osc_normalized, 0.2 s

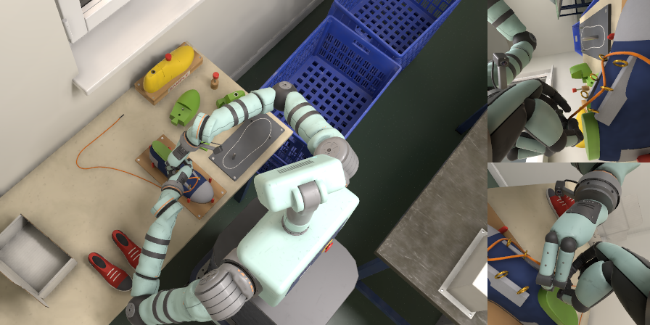R 445 13 928, 29 -3 -96, 0 100 -3, 0, tips 14 32 90, 16 43 92, 6 38 53. L 436 7 922, 75 -29 -59, 20 96 -21, 6, tips 14 -26 91, 15 -53 92, 5 -36 62. Base. Camera 39 414 2436, 15 -34 -93, -74 -66 12

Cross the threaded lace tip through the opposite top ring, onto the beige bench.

[0.000, 0.000, 0.000, 0.000, 0.000, 0.000, 0.99, 0.000, 0.000, 0.000, 0.000, 0.000, 0.000, 0.000, 0.000, 0.000, 0.000, 0.000, 0.000, 0.000, 0.000, 0.000, 0.89, 0.003, -0.009, 0.000, 0.003, 0.015, 0.000, 0.000, 0.000, 0.000, 0.000, 0.000, 0.000]
